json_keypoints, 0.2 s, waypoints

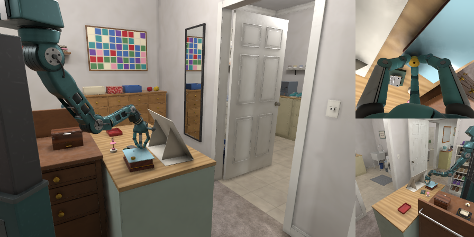R 576 -120 82, 0 0 -100, -81 59 0, 19, tips 0 -19 153, 15 9 152, -15 8 152. Base. Camera -525 -694 545, 93 29 -23, 30 -96 1
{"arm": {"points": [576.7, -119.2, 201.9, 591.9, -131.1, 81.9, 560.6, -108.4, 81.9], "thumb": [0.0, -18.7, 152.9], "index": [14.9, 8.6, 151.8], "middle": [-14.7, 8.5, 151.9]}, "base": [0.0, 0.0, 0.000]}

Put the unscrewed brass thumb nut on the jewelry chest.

{"arm": {"points": [576.1, -117.6, 207.9, 586.6, -123.2, 87.9, 564.7, -112.5, 88.0], "thumb": [0.0, -9.3, 149.2], "index": [7.0, 1.6, 146.8], "middle": [-6.2, 2.5, 146.9]}, "base": [-0.1, 0.0, -0.001]}
